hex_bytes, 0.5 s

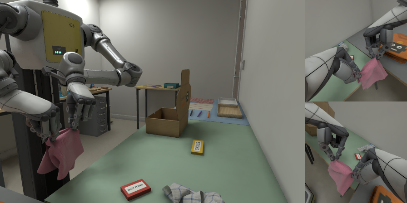R -280 191 458, 1 97 26, 100 0 -6, 0, tips 17 42 133, 18 57 134, 7 48 68, -11 46 60. L -249 188 545, -16 97 -20, -80 0 60, 0, tips 16 -38 134, 19 -53 135, 7 -49 68, -11 -47 61. Base. Camera 344, 0 19 98, 100 0 0

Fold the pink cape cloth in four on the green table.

69FA31A8B800800800FFF80080080080080080080080080080080080069E5C8A9A800800800FF1800800800800800800800800800800800800800800800
